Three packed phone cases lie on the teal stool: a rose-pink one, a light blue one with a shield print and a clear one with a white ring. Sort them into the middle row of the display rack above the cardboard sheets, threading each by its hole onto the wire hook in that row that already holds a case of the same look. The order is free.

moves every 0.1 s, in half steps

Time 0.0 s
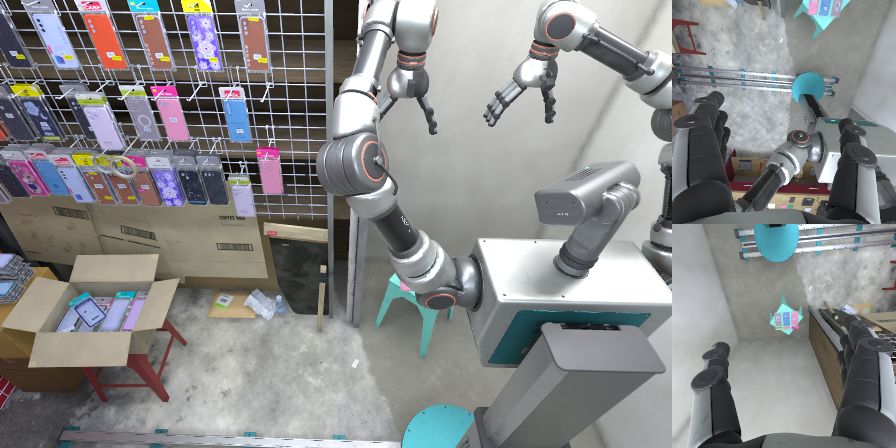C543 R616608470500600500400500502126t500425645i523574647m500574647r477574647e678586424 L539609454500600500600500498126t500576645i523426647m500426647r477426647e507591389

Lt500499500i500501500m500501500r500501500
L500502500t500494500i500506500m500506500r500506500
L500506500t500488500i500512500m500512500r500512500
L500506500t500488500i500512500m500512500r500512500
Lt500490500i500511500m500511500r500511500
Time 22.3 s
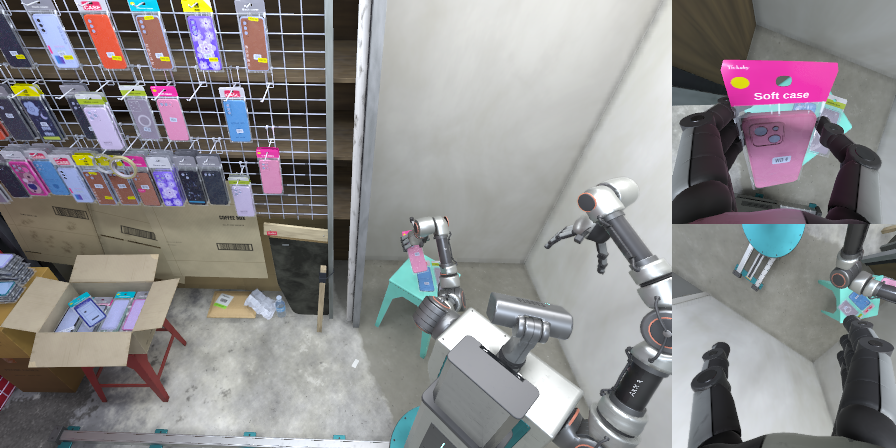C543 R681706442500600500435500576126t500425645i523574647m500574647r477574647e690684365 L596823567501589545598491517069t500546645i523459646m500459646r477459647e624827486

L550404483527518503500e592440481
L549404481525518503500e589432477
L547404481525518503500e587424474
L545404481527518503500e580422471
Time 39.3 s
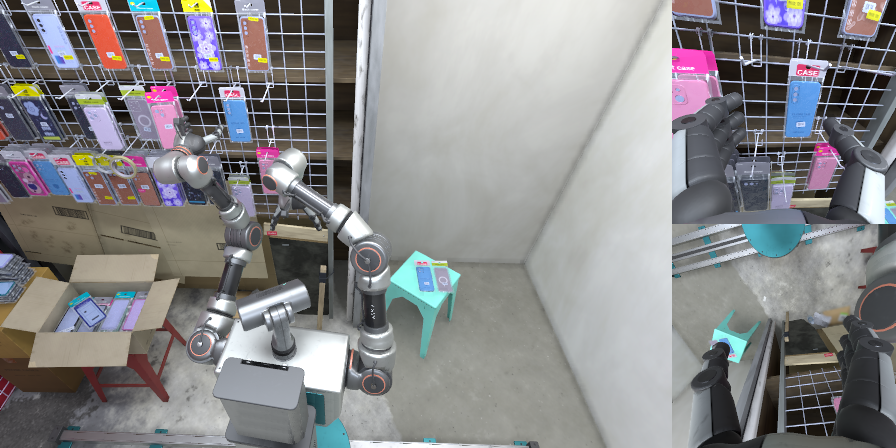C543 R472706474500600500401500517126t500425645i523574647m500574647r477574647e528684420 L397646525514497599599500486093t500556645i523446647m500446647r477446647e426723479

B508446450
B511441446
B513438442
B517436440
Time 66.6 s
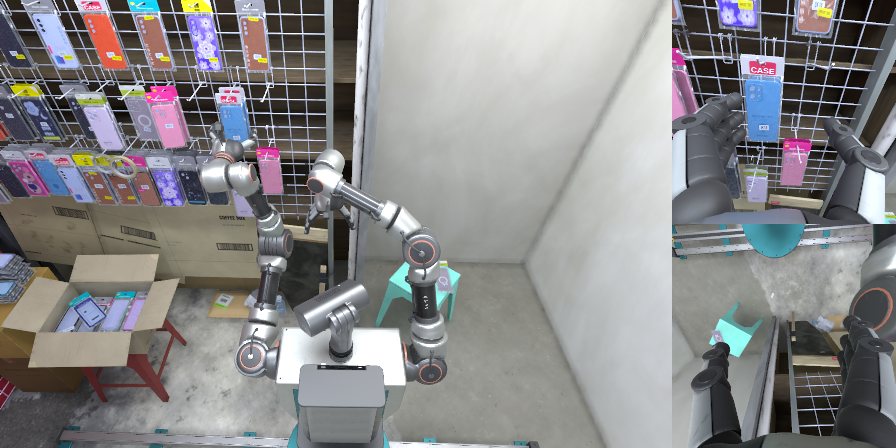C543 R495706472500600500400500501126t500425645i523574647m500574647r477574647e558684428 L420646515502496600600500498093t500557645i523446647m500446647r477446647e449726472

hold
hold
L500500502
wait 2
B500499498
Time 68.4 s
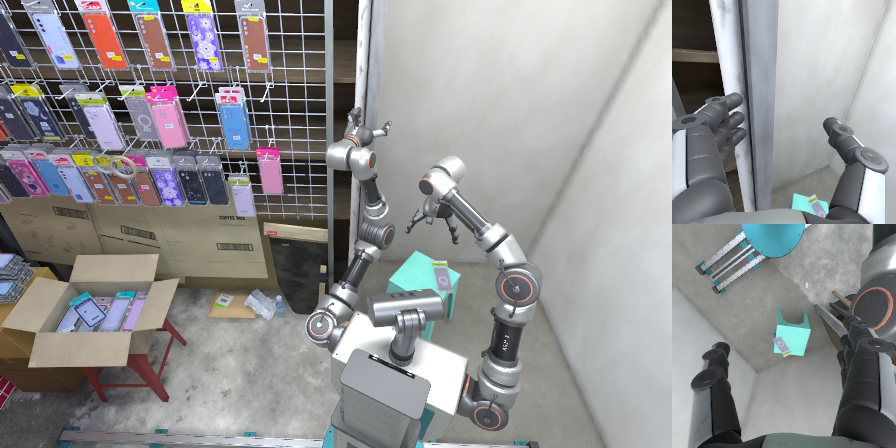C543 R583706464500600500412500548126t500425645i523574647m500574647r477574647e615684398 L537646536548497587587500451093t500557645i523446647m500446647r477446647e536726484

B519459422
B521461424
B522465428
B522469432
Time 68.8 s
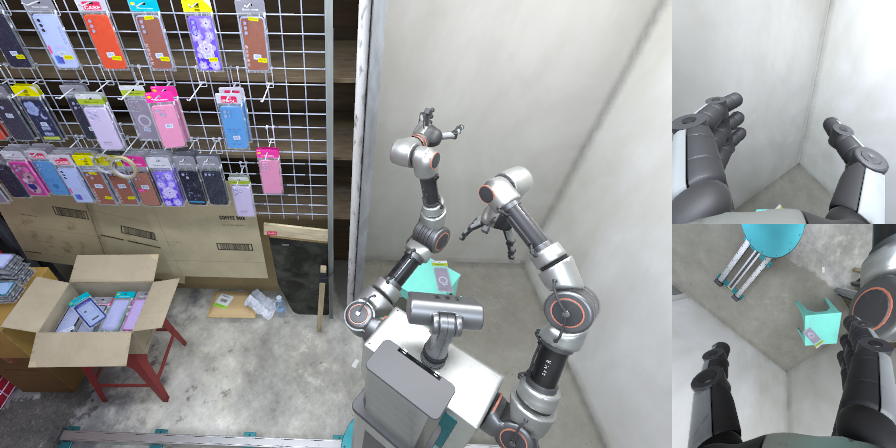C543 R623706452500600500425500566126t500425645i523574647m500574647r477574647e639684379 L595646533567497574574501433093t500557645i523446647m500446647r477446647e582726482

B521473438
B520478445
B518482453
B515485462
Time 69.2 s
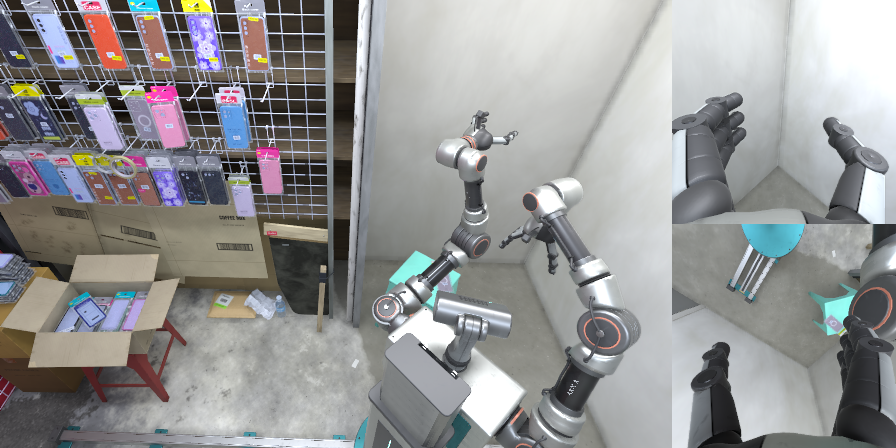C543 R648706441500600500437500578126t500425645i523574647m500574647r477574647e653684365 L634646525578497562562500422093t500557645i523446647m500446647r477446647e615726476

B512490471
B508494481
L494500503 B503497491
hold
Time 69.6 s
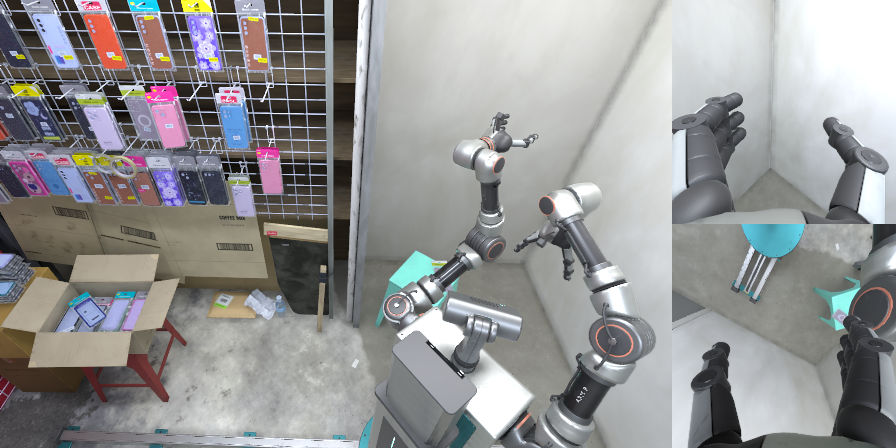C543 R655706437500600500441500581126t500425645i523574647m500574647r477574647e658684360 L645646522581497558558500419093t500557645i523446647m500446647r477446647e627726473

hold
hold
hold
hold
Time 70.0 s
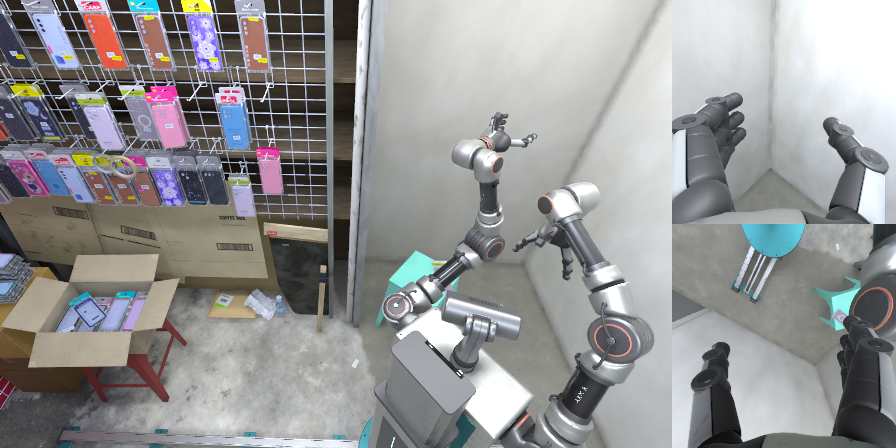C543 R655706437500600500441500581126t500425645i523574647m500574647r477574647e657684360 L644646522581497558558500419093t500557645i523446647m500446647r477446647e626726473

hold
hold
L501520506498498502500t500494500i500504500m500504500r500504500
L502544512495494505500t500493500i500510500m500510500r500510500
L504568522491492506500i500511500m500511500r500510500
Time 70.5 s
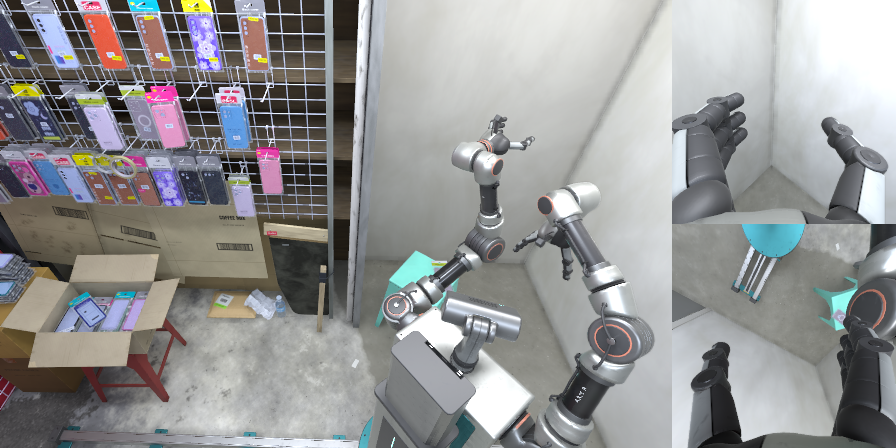C543 R655706437500600500441500581126t500425645i523574647m500574647r477574647e658684360 L644651523580499560560500420086t500553645i523449647m500449647r477449647e628729473

L503586526489490508500t500496500i500505500m500505500r500505500
L504596530488488510500t500499501i500501500
L504600530488488510500t500496501i500503500m500503500r500503500
L504600530488488510500t500501500i500502500m500502500r500502500
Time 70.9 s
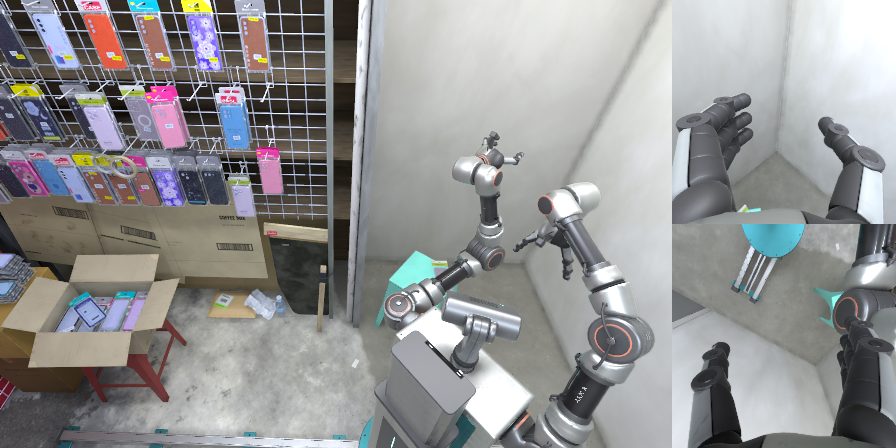C543 R655706437500600500441500581126t500425645i523574647m500574647r477574647e658684360 L645672529574509566567497425078t500550645i523455647m500455647r477455647e632743475

L504600530488488512500t500495500
L503600528488488512500i500502500m500502500r500502500
L503600528486488511500t500487500i500506500m500506500r500506500e504572511
L503600528486488511500t500500499i500501500m500501500r500501500
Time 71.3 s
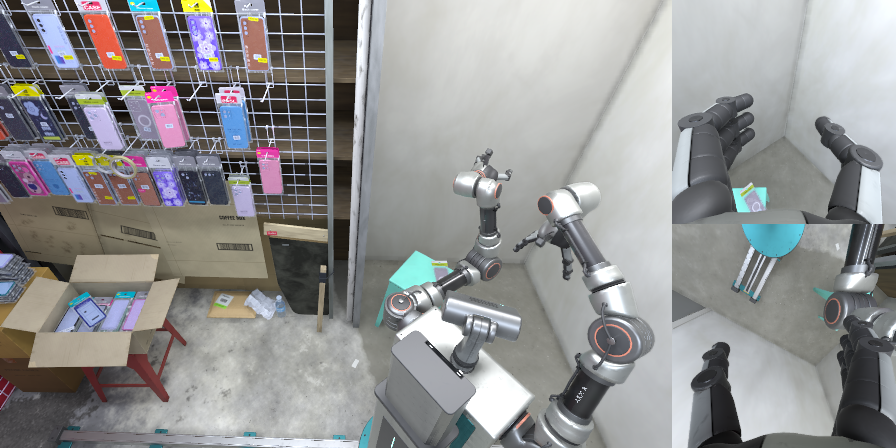C543 R655706437500600500441500581126t500425645i523574647m500574647r477574647e658684360 L646694536567521571573496432070t500545645i523458647m500458647r477458647e635759477

L503600528486490511500t500499500i500499500m500499500r500499500
L503600526486490511500i500497500
L502600524485488509500t500501500
L502602524485488509500
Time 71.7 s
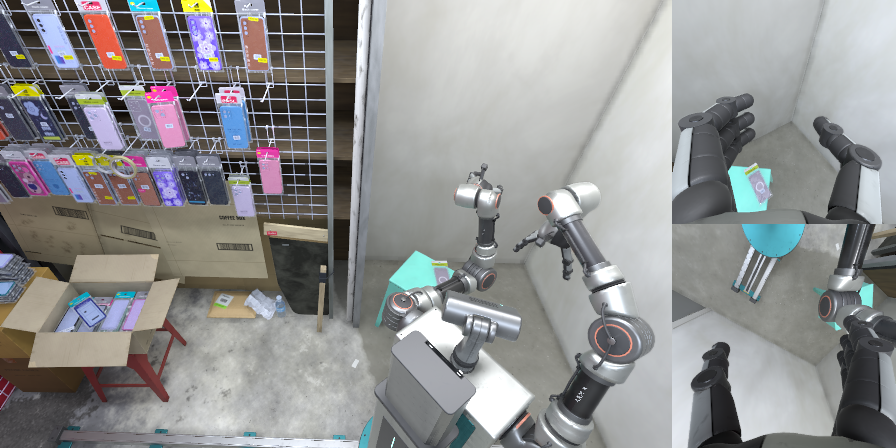C543 R655706437500600500441500581126t500425645i523574647m500574647r477574647e658684360 L646717542559533574579495439069t500545645i523457647m500457647r477457647e635775477

L502602524486488511500
L502600522486488511500e489568496
L500600520483488509500e487568494
L500602520483488509500
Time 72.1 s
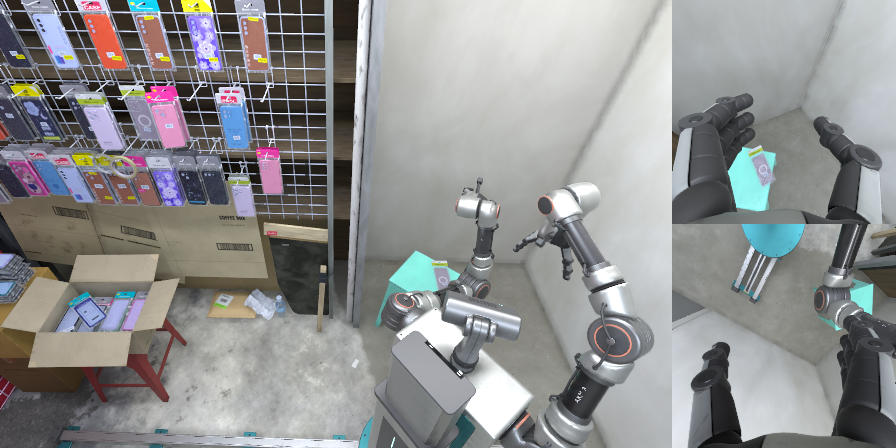C543 R655706437500600500441500581126t500425645i523574647m500574647r477574647e657684360 L646740547550545574585494447070t500545645i523457647m500457646r477457646e633791475

L500602520483490509500
L500602520483490509500
L501602518483488509500
L501604516483488507500e481556485
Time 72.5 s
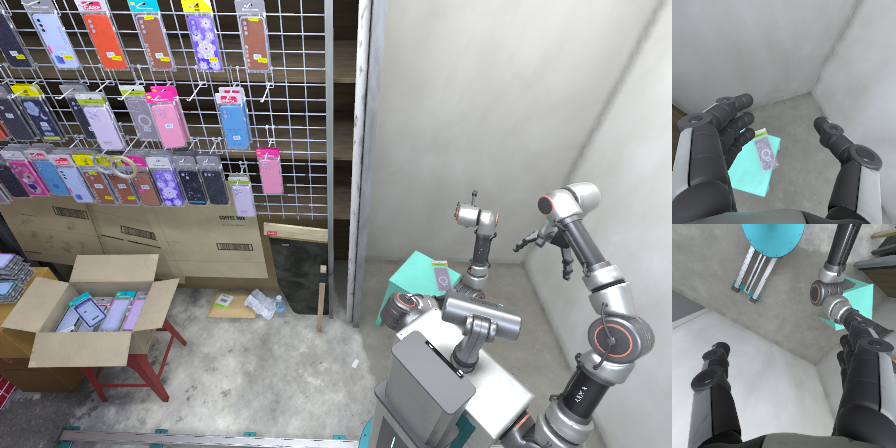C543 R655706437500600500441500581126t500425645i523574647m500574647r477574647e658684360 L646763551540557572589494455070t500545645i523457647m500457646r477457646e630803471

L499604516483488507500
L497602517483488507500
L499602516483490507500
L499602514483490507500
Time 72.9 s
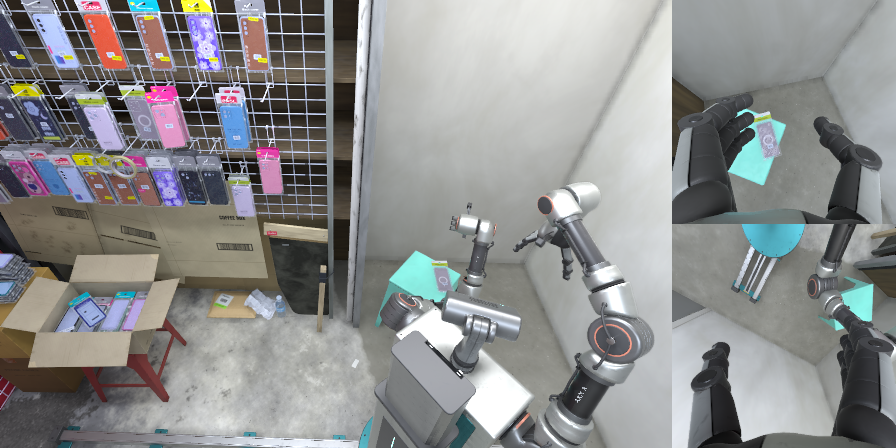C543 R655706437500600500441500581126t500425645i523574647m500574647r477574647e657684360 L645786554531568566593494463070t500545645i523457647m500457646r477457646e626814467

L498602513483488507500
L498604513481488508500e480534490
L498604513481490508500
L496604511481490508500
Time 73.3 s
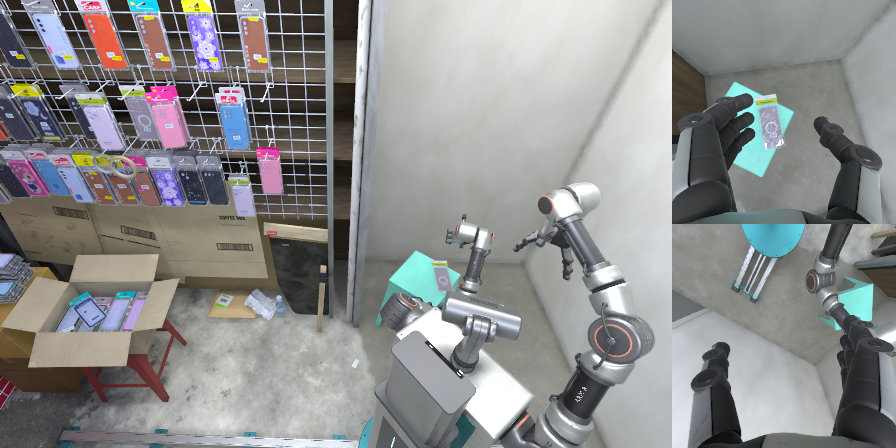C543 R655706437500600500441500581126t500425645i523574647m500574647r477574647e658684360 L645809557521578558596494473070t500545645i523457647m500457646r477457646e622822464

L496602511483488507500
L496602509481488506500
L496604509481488506500
L496604509481488506500
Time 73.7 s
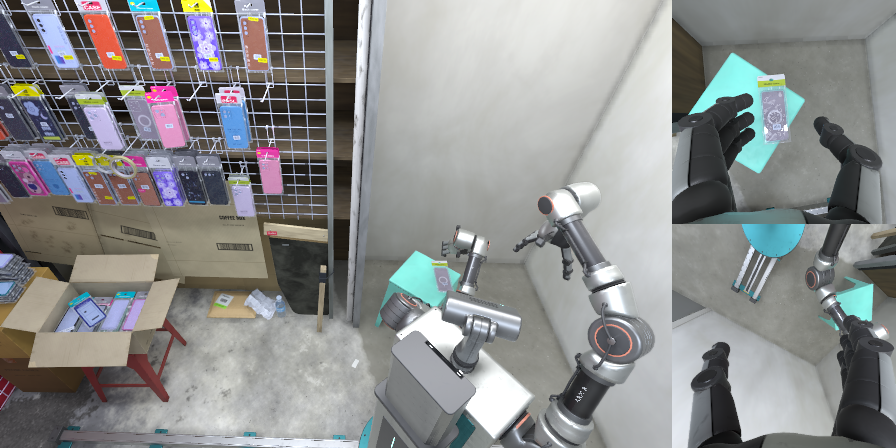C543 R655706437500600500441500581126t500425645i523574647m500574647r477574647e658684360 L643833559512587548598496482070t500545645i523457647m500457646r477457646e619826463

L496604509481490506500e481516508
L495604507481490506500e480514512
L493602507480488504500
L495598505482488503500
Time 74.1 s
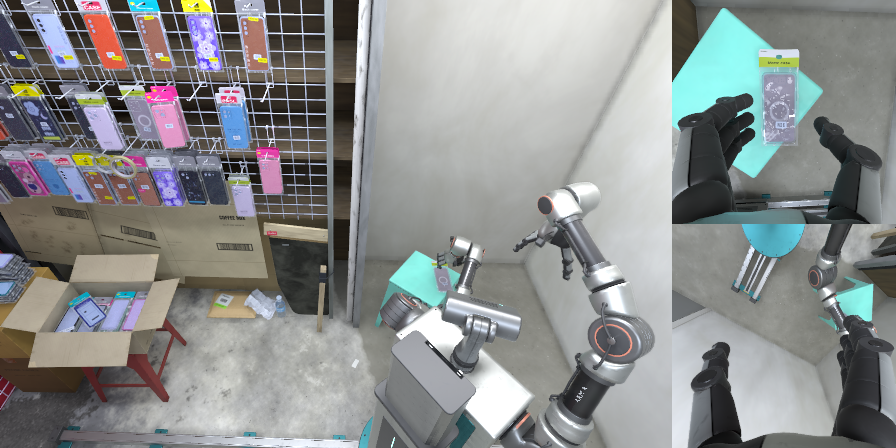C543 R655706437500600500441500581126t500425645i523574647m500574647r477574647e658684360 L642856561505594534600498491070t500545645i523457647m500457646r477457646e615829465

L495590505483490505500
L497570505486494503500
L498546502492496501500
L498522500496496501500
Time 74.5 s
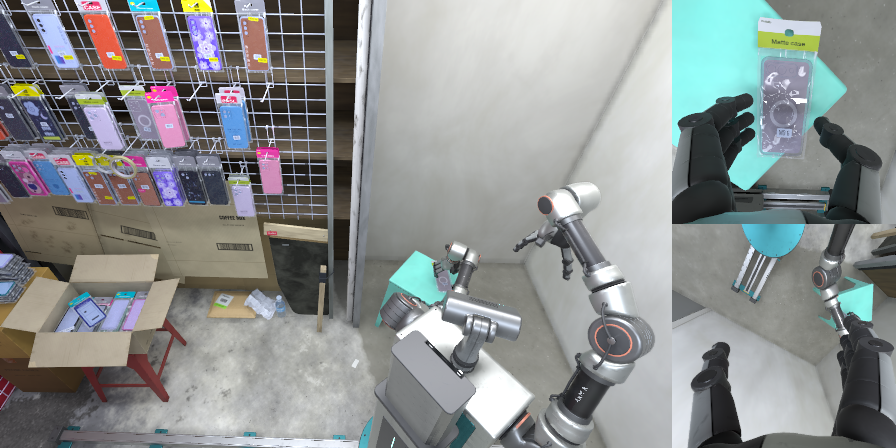C543 R655706437500600500441500581126t500425645i523574647m500574647r477574647e658684360 L641872561501597525600500497070t500545645i523457647m500457646r477457646e613828469

L500506500
hold
hold
L500504502494502501500
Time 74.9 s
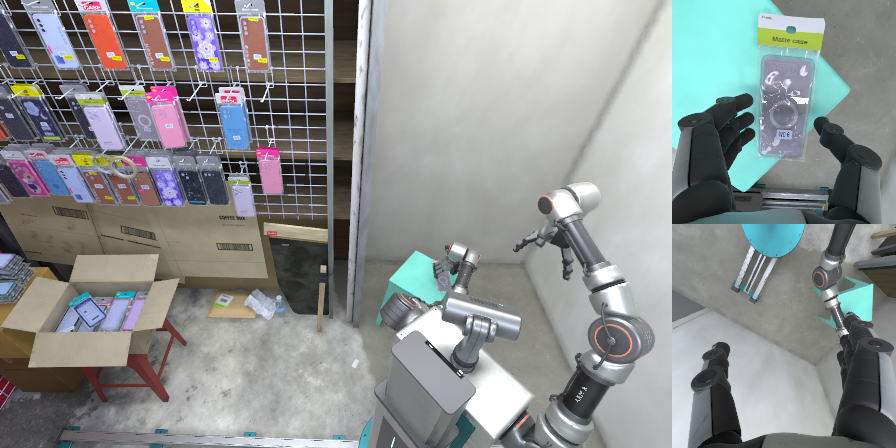C543 R655706437500600500441500581126t500425645i523574647m500574647r477574647e658684360 L641873561501597523600500498070t500545645i523457647m500457646r477457646e613828469

L501510506484502501500
L502514510478500500500
L500518510474500501500
L499520508476502500500
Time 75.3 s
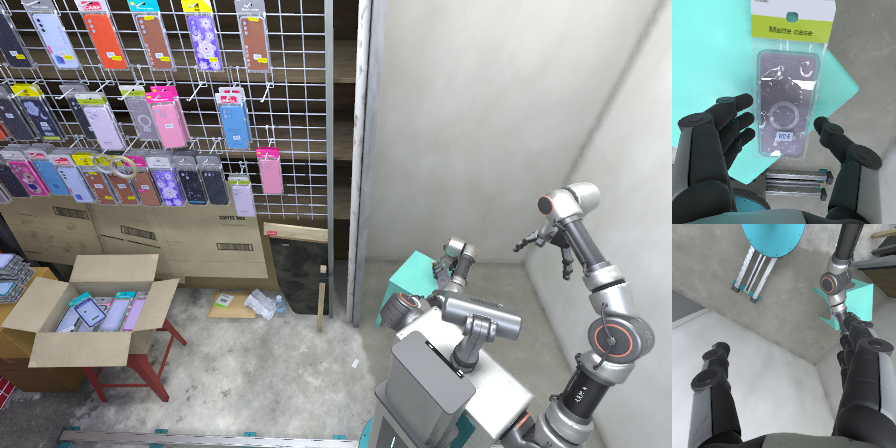C543 R655706437500600500441500581126t500425645i523574647m500574647r477574647e658684360 L641877563500600506600500497070t500545645i523457647m500457646r477457646e613821479

L501520504484502499500
L500520502492500499500
L496522501
L480514502500494500500
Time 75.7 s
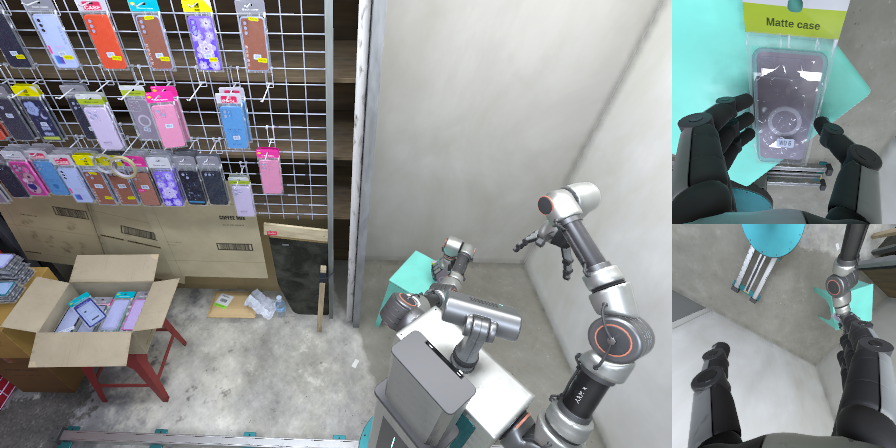C543 R655706437500600500441500581126t500425645i523574647m500574647r477574647e658684360 L641881563500600500600500497070t500545645i523457647m500457646r477457646e612817485

L460504503500490500500
L444500504500486500500
L436502504500484500500
L432502505500482500500
